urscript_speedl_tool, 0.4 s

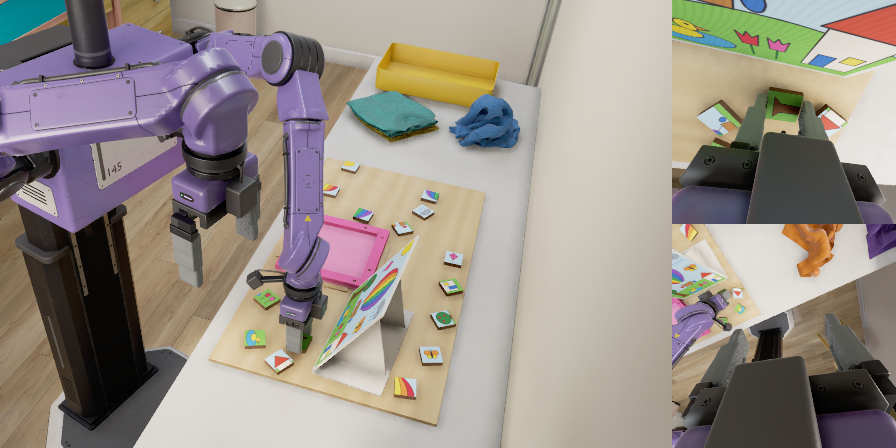R -104 527 606, 0 100 0, -53 0 -85, 94. L -4 952 855, 0 100 -1, -33 -1 -94, 41. Base. Camera 1781, 4 62 78, 100 -7 0

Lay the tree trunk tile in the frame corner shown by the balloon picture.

speedl(in_tool([0.000, 0.000, 0.000, 0.00, 0.00, 0.00]), a=5) # right
rq_move(0) # right
speedl(in_tool([-0.001, -0.010, -0.017, 0.00, 0.00, 0.00]), a=5) # left
rq_move(181) # left
set_base([0.000, 0.000, 0.000])
